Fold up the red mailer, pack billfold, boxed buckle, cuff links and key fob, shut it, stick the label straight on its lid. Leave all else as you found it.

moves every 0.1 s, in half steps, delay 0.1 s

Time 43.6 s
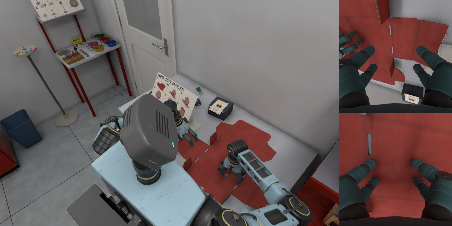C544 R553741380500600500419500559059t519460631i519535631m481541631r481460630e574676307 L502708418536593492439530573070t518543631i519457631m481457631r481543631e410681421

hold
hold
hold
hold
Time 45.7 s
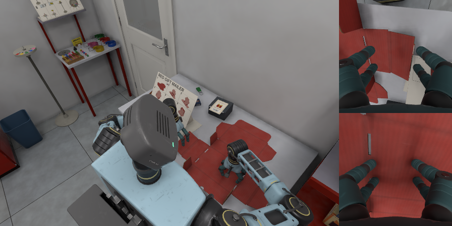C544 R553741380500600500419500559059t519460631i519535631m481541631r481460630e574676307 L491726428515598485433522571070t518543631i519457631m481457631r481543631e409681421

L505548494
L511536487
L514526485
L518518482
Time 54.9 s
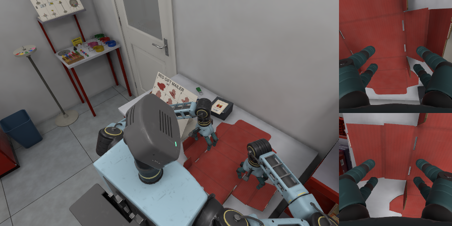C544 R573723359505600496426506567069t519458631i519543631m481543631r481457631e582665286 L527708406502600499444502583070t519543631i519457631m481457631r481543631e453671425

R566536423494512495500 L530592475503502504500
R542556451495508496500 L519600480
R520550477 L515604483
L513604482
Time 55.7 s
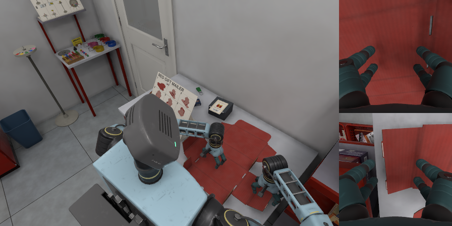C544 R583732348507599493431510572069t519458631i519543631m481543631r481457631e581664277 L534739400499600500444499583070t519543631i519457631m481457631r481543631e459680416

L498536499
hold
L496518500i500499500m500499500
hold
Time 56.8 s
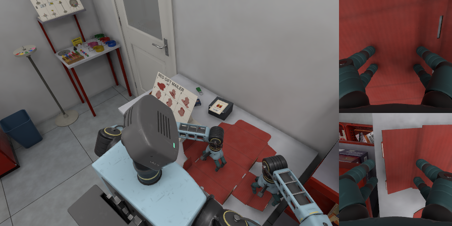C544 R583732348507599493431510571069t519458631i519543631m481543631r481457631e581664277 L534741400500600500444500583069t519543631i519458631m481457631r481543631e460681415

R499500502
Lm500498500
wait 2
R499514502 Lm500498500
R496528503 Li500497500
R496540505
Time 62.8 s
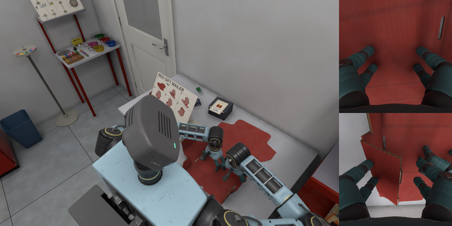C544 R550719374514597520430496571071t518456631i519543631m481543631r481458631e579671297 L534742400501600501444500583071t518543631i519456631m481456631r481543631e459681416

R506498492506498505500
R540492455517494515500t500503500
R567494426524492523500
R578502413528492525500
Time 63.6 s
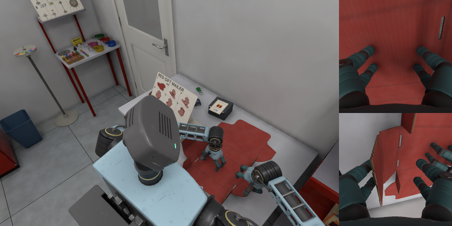C544 R566715356496593538428471564068t519459631i519543631m481543631r481457631e578658260 L534742400500600500444500583071t519543631i519457631m481457631r481544631e459682416

R523418476t500498500
R508448488
hold
R497494501
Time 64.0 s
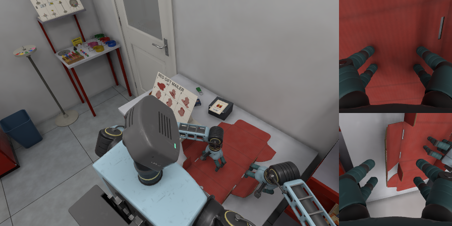C544 R569705353495592539428470563070t518457631i519543631m481543631r481457631e577652256 L534741400500600500444500583071t519543631i519456631m481457631r481543631e459681416

hold
hold
hold
R515498543483500503500e527532573 L491492491i500504501
R529496586466500506500e543556645 L487472480
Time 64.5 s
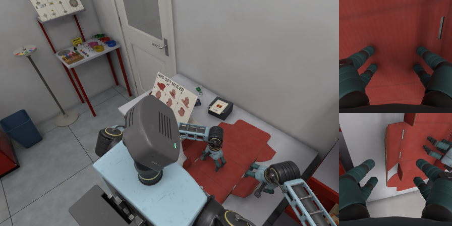C544 R569705353495592538429470563070t518457631i519543631m481543631r481457631e578653258 L534741400500600500444500583071t519543631i519457631m481457631r481543631e459681416

R539494621453500510500e544558706 L485470453501498498500
R539492630448500510500 L482478427500496500500i500499499
R537492629447500508500 L478492400t499500499i500497499
R535494624450500507500 L474496389498496499500m500499500
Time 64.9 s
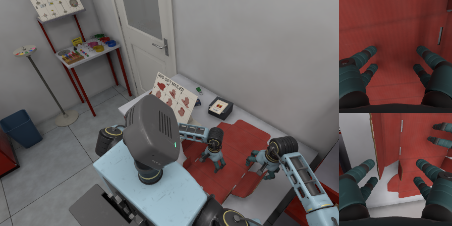C544 R577704371489598514430482569070t518457631i519543631m481543631r481457631e583661292 L531738392500600501443500582068t519543632i519459631m481458631r481543631e459683415

R531516611455500505500 L473500387498496499500
R525542590463502502500 L474502394498496499500
R516572559478502500500 L478512409500496500500
R508590529 L483522430
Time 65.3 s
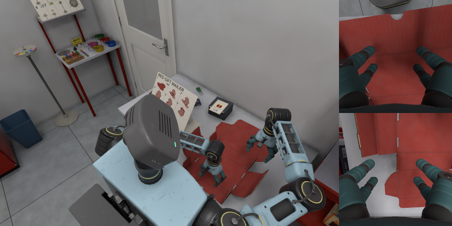C544 R582708389484598488431497572070t518457631i519543631m481543631r481457631e574658322 L527738373501600500441500581070t518543631i519457631m481457631r481543631e461687410

R498598504497500496500 L490534457
R490594488 L495536478
R476572477 L496528494
R468548471 L496522500499500502500
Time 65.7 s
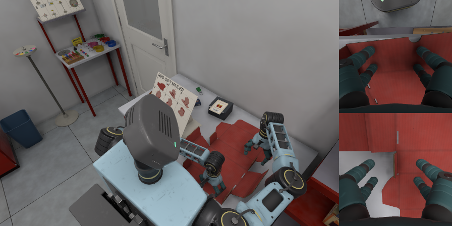C544 R582723390485598485431500572070t518457631i519543631m481543631r481457631e572664323 L526742366501600501440500580070t518544630i519458630m481457631r481543631e462689407

R474524476 L496522500t500498501
R485510486 Li500499501
hold
Li500498501r500499501
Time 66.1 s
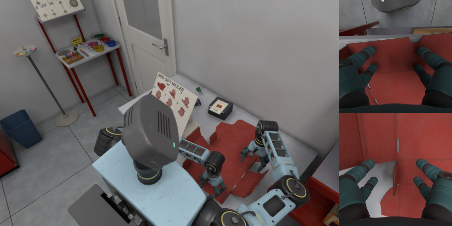C544 R578728386486598486431500572070t518457631i519543631m481543631r481457631e573666319 L526742366500600500440500580070t518544631i519458630m481457631r481544631e462689407

Lt500497501m500499501
Li500498501
hold
Li500497501
R501500498 Lt500497501
Li500497501
Lt500496501
Li500497501
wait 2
Rt500516500i500485500m500486501r500515500
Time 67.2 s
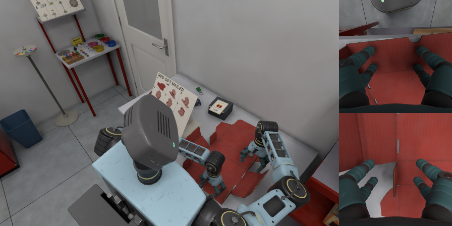C544 R578728386485598485431500572070t518457631i519543631m481543631r481457631e573666319 L526741366500600500440500580070t518544631i519458631m481457631r481543631e462689407

Rt500522500i500486500m500490502r500511502 Li500497501
Ri500486500m500484499r500516499
Ri500488500m500484498r500516498 Li500496501
Ri500489500m500484497r500516497
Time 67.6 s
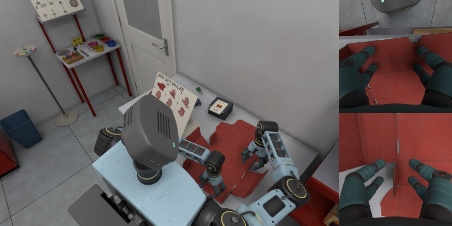C544 R578728386485598485431500572034t518478632i519528631m481527631r481473631e573666319 L526741366500600500440500580070t518544631i519458631m481457631r481543631e462689407

Rm500484496r500516496 Lt501495501
Rm500485495r500515495 Lt501495500
Rm500485494r500515494
Rm500486493r500514493
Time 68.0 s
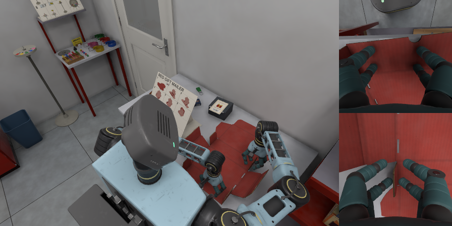C544 R578728386485598485431500572025t518479631i519520631m481509626r481491626e573666319 L526741366500600500440500580070t519543631i519457631m481457631r481543631e462689407

Rm500486493r500514493
Rm500486492r500514492 Li500496500
Lr500501500
Lt500496500r500501501
Lm500501500
R495486493504500497500
R484464483509500491500
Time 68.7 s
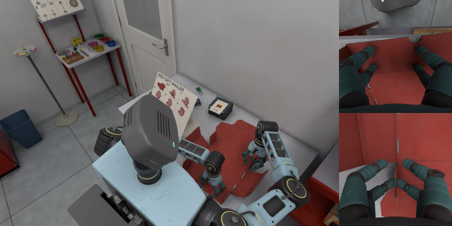C544 R578728386486598486431500572025t518479631i519520631m481507625r481493626e574666319 L526741366500600500440500580070t519543631i519457631m481457631r481543631e462689407

R471438473512500488500
R458420462512500488500
R450410451508500493500
R442408445 Lr500501501
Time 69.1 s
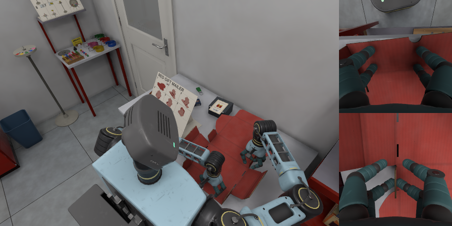C544 R572716381493599493431500572025t518479631i519520631m481507625r481493626e579664308 L526742366500600500440500580069t519543631i519457631m481457631r481543631e462689407

R435412437 Lt500497501
R429420432
R424430427e516472459 Li500495501
R423442425e515464460
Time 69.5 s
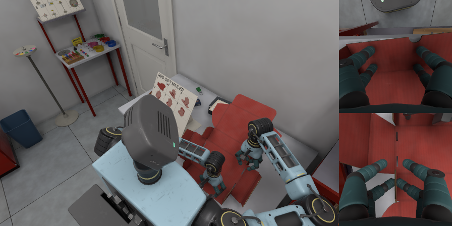C544 R561702370494600494431500572025t518479631i519520631m481507625r481493626e582660300 L526741366500600500440500580069t519543631i519458631m481457631r481543631e462688407

R450466451 Lr500501500
R500498500
R545530544
R570552570
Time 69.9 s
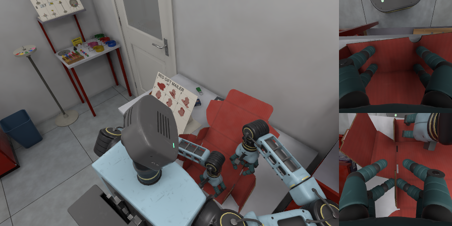C544 R558700367493600493431500572025t518479631i519520631m481507625r481493626e583657299 L526741366500600500440500580069t519543631i519458631m481457631r481543631e462688407

R572566571 Lt500498500
R569576565 Li500494500
R561580557 Lr500502500
R554582549
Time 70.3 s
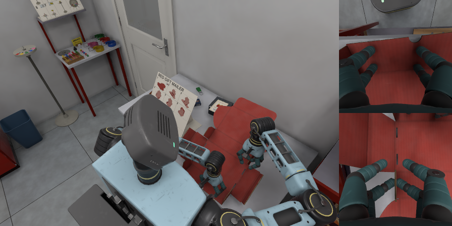C544 R570711378492599492431500572025t518479631i519520631m481507625r481493625e581660307 L526742366500600500440500580069t519542631i519457631m481457631r481543631e462688407

R544580542 Lt499498500
R535574533
R523568520505500494500
R513560511513500486500
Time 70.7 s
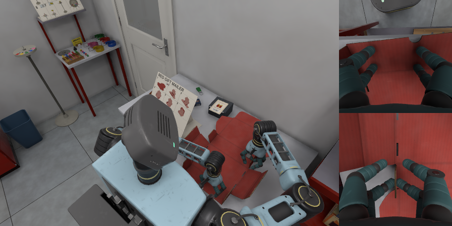C544 R576724384492599492431500572025t518479631i519520631m481507625r481493625e578664312 L526742366500600500440500580069t518542631i519457631m481457631r481543631e462689407

R495544493515500483500e502526468
R477524478513500486500 Lt500499501
R462508464 Li500494501
R455508456
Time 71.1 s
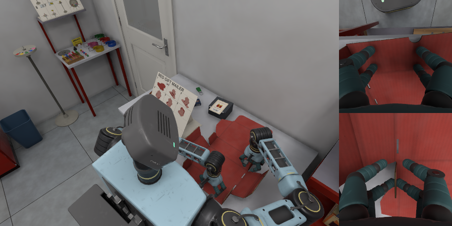C544 R574728383500600500431500572025t518479631i519520631m481507624r481493625e579667306 L526742366500600500440500580069t518542631i519457631m481457631r481543631e462688407

R452514452 Li500493501
R452522452
R455530456 Lm500501500
R458536459 Li500493500
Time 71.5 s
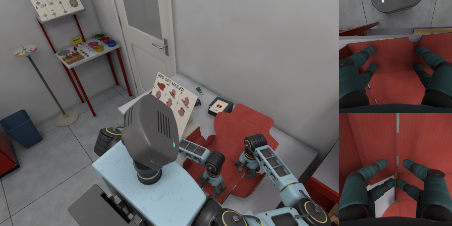C544 R567730375501600501431500572025t518479631i519520631m481507625r481493625e580669300 L526741366500600500440500580069t518543631i519458631m481457631r481543631e462689407

R460542463 Lt500499501
R466548465
R471542473 L495500502
R482528482 L493460505501504498500i500492500
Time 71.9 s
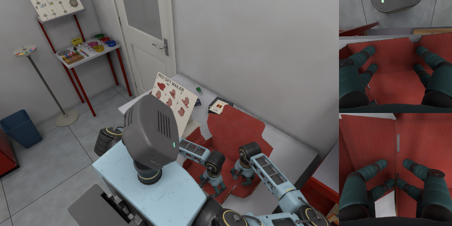C544 R561737370500600500431500572025t518479631i519520631m481507625r481493625e579672296 L526741366499600500440500580069t518542631i519457631m481457631r481544631e462689407

L490420515501508498500t500500501
R495506496 L487388527501516498500t500501500i500501500r500499500
L481380540501522498500t500501499i500505500m500499500
L475382546501522498500i500506500
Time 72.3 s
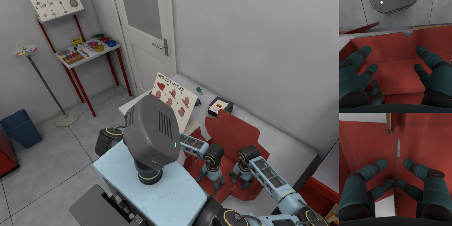C544 R560738369500600500431500572025t518479631i519520631m481507625r481493625e579672296 L524727370501600500446500584074t518542632i519453631m481458631r481544631e462684412

L461398557504514497500e473440560
L442428569504498495500e443448566
L420458581508482493500e410462565
L409480587507470490500
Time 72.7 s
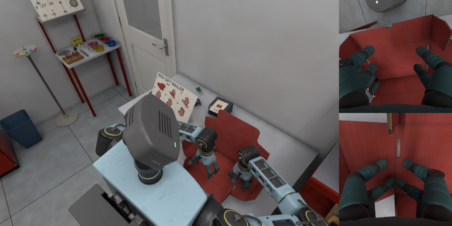C544 R560738369500600500431500572025t518479631i519520631m481507625r481493625e579672296 L516713380504600502448500585070t518543631i519456631m481457631r481544631e453676422

L407498586510466489500
L413516578509466491500
L433538561508474493500
L457558537504484495500e428516498
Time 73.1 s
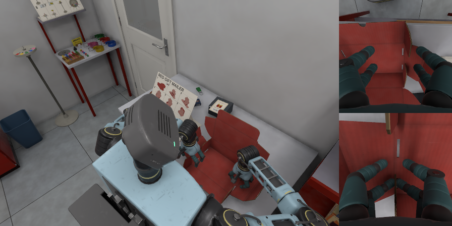C544 R560738369500600500431500572025t518479631i519520631m481507625r481493625e579672296 L502714394510599508433500574070t518543631i519457631m481457631r481544631e433675428

L480574517e457526488
L494582504
L498570499
L498544499
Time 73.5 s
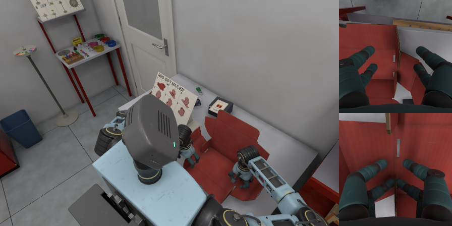C544 R560738369500600500431500572025t518479631i519520631m481507625r481493625e579672296 L500727396510599509431500572070t518543631i519457631m481457631r481544631e427679426

hold
hold
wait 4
L496498498
hold
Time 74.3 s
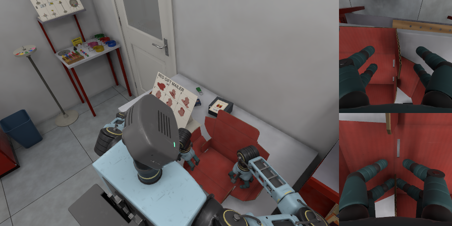C544 R560738369500600500431500572025t518479631i519520631m481507625r481493625e579672296 L500729396510599509431500572070t518543631i519457631m481457631r481544631e426680425

hold
hold
hold
Lt500483500i500515500m500515500r500485500
Lt500479501i500514501m500511502r500489502
